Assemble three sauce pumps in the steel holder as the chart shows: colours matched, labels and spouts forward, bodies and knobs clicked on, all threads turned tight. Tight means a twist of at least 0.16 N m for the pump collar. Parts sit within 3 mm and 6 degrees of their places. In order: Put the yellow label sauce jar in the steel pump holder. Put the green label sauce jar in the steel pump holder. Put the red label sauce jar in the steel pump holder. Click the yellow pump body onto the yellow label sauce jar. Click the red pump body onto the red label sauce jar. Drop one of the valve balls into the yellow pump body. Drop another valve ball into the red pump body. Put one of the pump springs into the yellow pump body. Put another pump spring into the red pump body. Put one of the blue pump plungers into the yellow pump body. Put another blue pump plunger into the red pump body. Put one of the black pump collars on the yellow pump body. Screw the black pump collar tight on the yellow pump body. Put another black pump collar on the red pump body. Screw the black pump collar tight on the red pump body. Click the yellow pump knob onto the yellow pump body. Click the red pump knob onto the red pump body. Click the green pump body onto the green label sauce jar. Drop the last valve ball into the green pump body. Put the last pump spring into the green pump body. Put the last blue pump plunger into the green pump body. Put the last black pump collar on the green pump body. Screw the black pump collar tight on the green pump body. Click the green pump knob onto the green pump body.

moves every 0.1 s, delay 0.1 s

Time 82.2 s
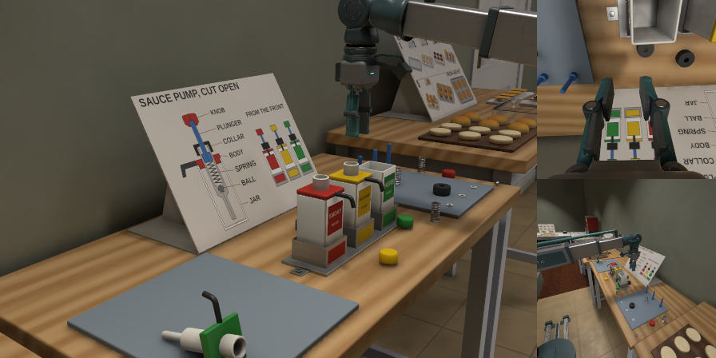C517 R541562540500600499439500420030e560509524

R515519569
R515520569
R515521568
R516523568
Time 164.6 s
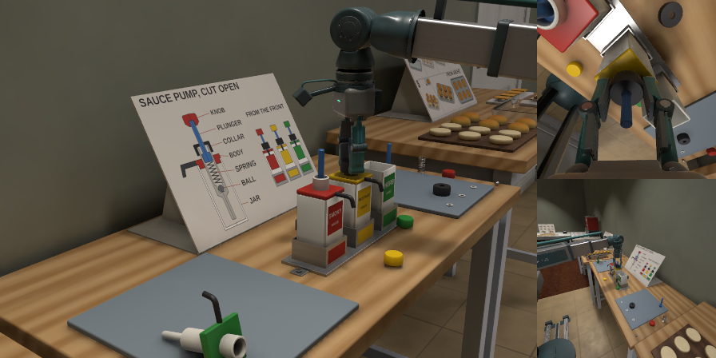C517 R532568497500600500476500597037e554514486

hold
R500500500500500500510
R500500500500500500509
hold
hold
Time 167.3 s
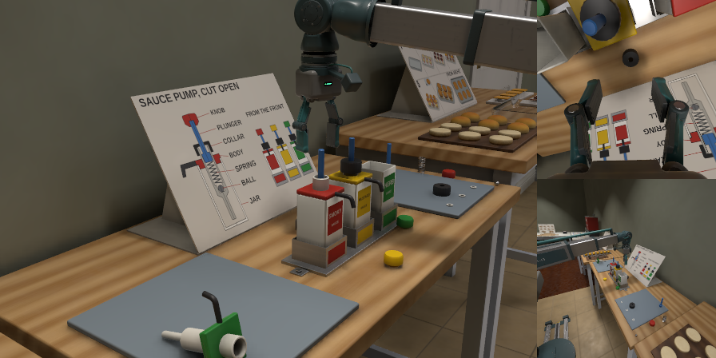C517 R517564508500600500427500432057e540510497

R493527505501450500500
R493526505501450500500
R494528504500450500500
R495528504500450500500
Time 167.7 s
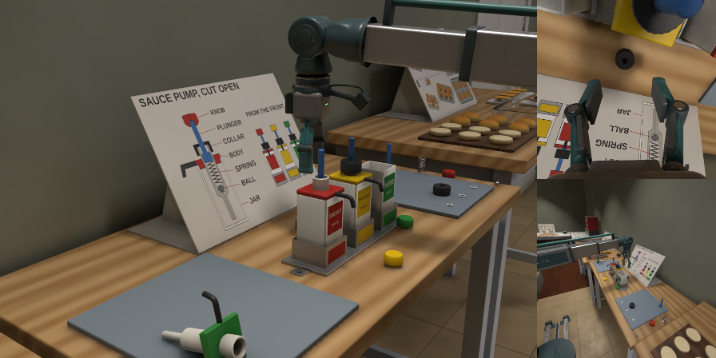C517 R515573510500600500473500404057e538517498

R496529504500450500500
R496530503500450500500
R497532503500450500500
R498533502500451500500
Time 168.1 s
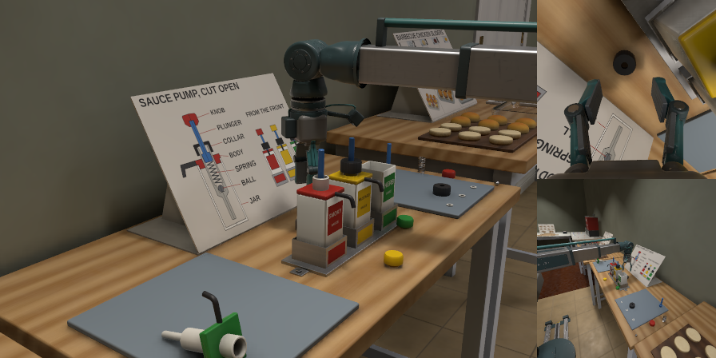C517 R513585511500600500541500409057e535528500

R498532502500455501500
R499529501500462500500
R499519500500476500500
R500509500500489500500
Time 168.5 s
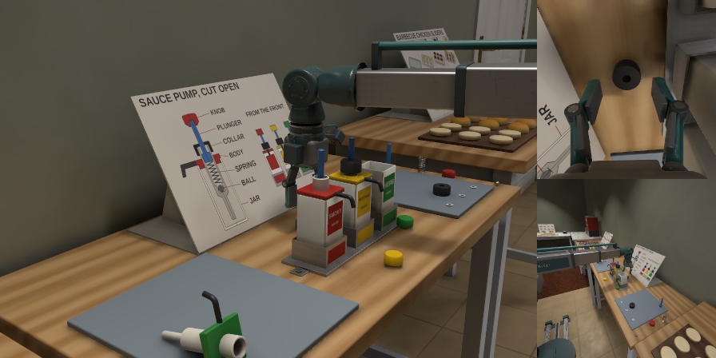C517 R513596512500600500579500438057e535537500

hold
hold
hold
R500508500
R500515499
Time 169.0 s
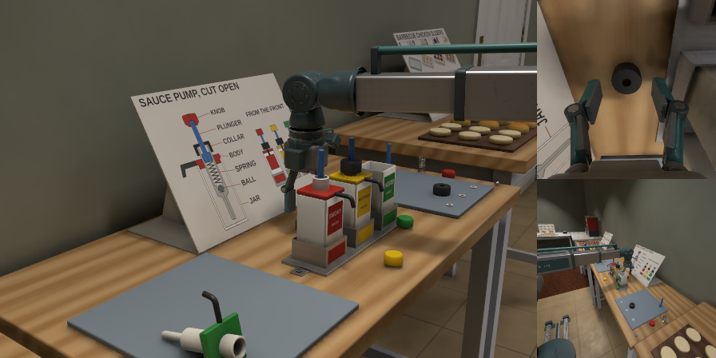C517 R513596512500600500580500440057e535538500

R500518499
R500514500
R500507500
hold
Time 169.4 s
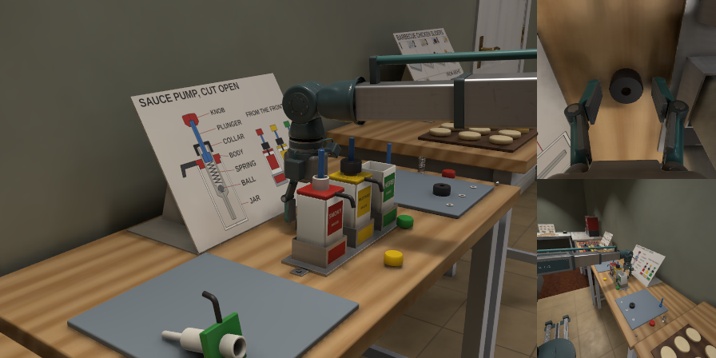C517 R513601512500600500580500440057e535542500

hold
R500500500500500500460
R500500500500500500460
R500500500500500500460
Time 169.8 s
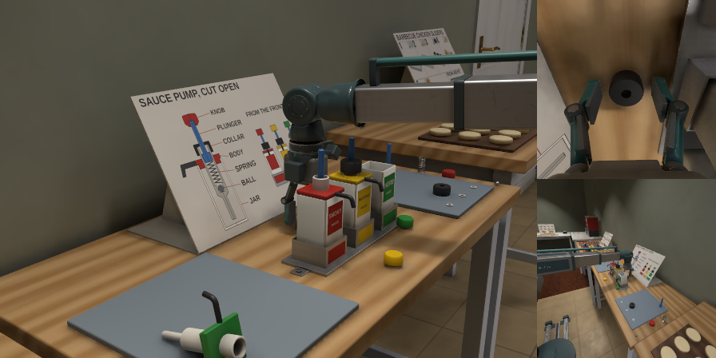C517 R513602512500600500580500440054e535543500

R500500500500500500460
R500500500500500500463
hold
hold
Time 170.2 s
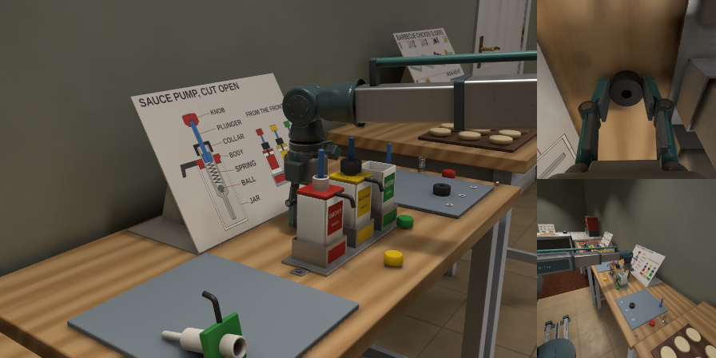C517 R513602512500600500580500440037e535543500

hold
R500482499500495500500
R500463498500489500500
R501442492500478500500
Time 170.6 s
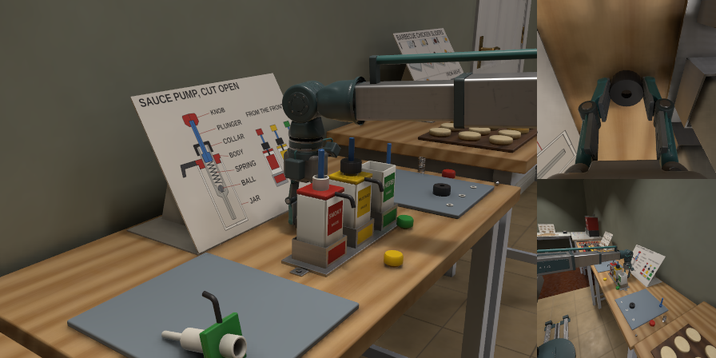C517 R513599512500600500582500443036e535542500

R502432485500468500500
R503427476500460500500
R504427469500457500500
R505430461500455500500
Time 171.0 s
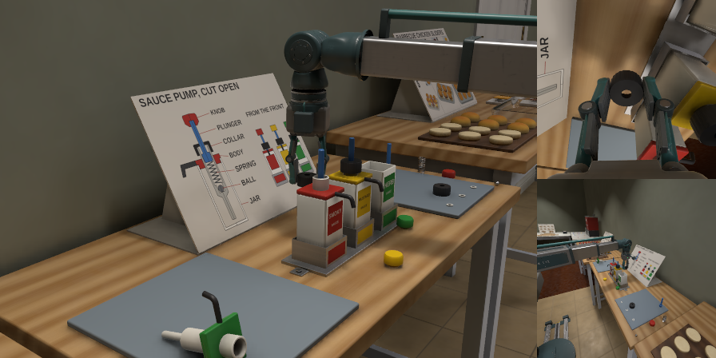C517 R514571504500600500599500486036e537516493

R505434455500455499500
R505438449500456499500
R505444447500459499500
R505457452499467500500
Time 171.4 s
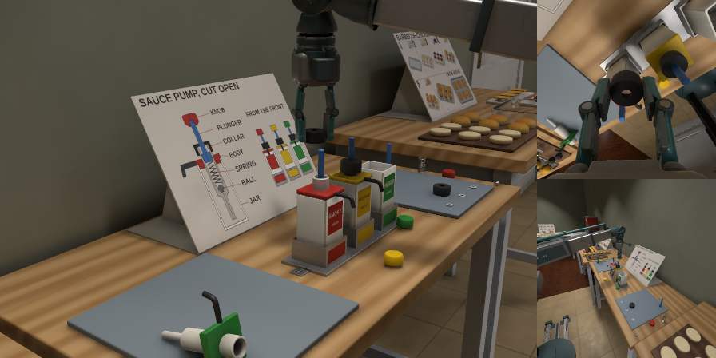C517 R516548487500600501592500539036e539497478

R505471461499476500500
R503485476499487500500
R501494489
hold
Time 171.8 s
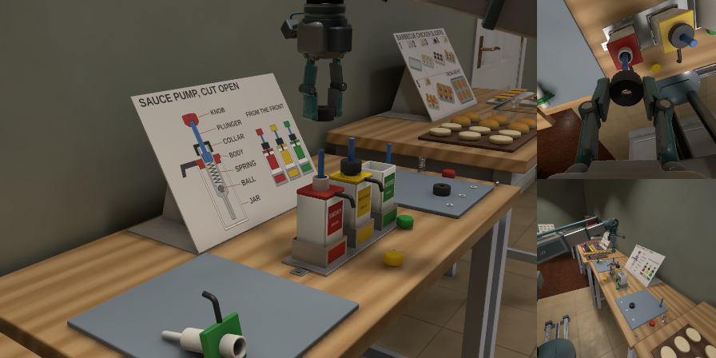C517 R517541477500600500582500557036e540490469

hold
hold
R500515500500499500500
R500529500
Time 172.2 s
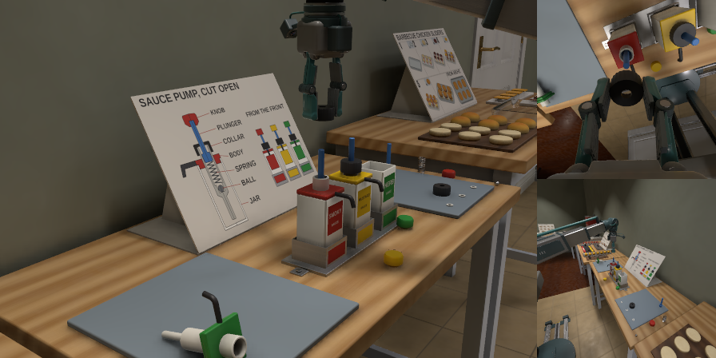C517 R517542477500600500582500558036e540491469

R500536500
R500532500
R500524500
R500517500
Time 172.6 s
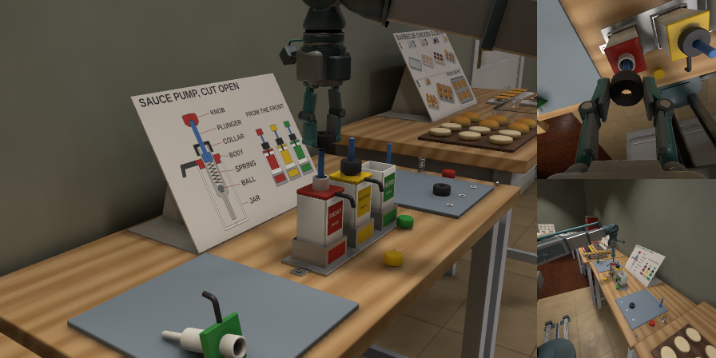C517 R517553477500600500581500558036e541501469

R500515500
R500514500
R500510500
hold
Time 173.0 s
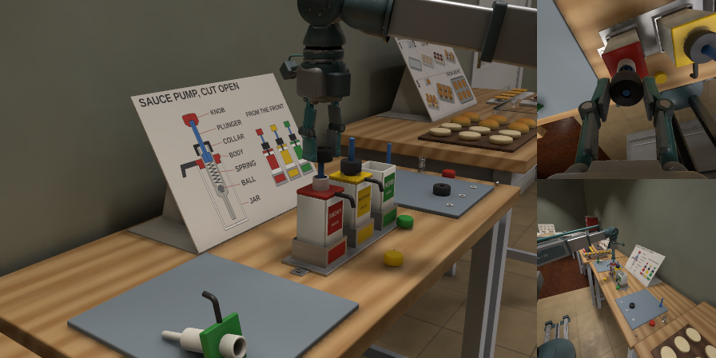C517 R517558477500600500581500558036e541505469

hold
hold
R500511500
R500520500500501500500
R500521500
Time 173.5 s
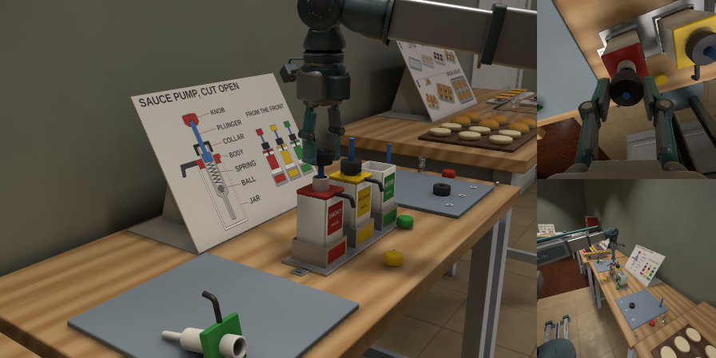C517 R517561477500600500581500558036e541508469

R500514500
R500508500
R500506500
hold
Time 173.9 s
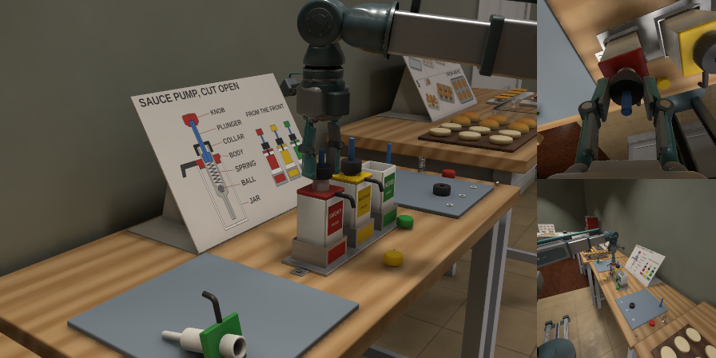C517 R517565477500600500582500557037e541511469

R500505500500504499500
R500501500500523499500
R500501500499544500500
R500501500500560500500
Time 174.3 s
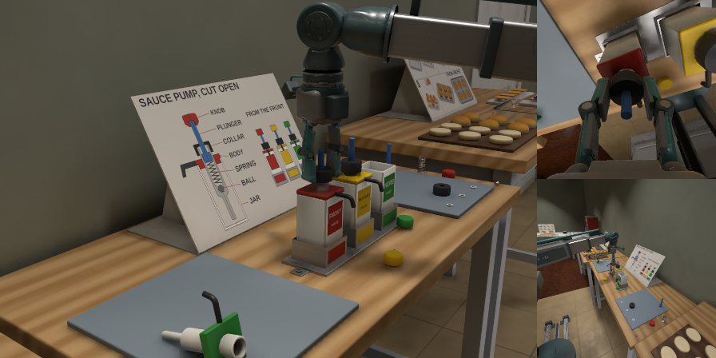C517 R517566477500600500590500544036e541512469

R500501500500566500500
R500501500500567499500
R500501500500567499500
R500501500500567500500
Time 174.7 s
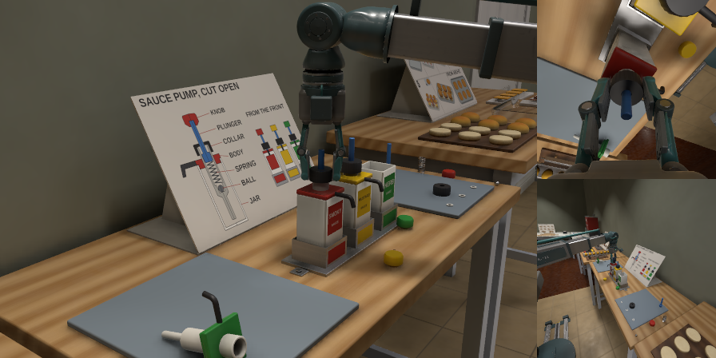C517 R517566477500600500595500467036e541512469

R500501500500567500500
R500501500500567500500
R500501500500568499500
R500501500500568499500
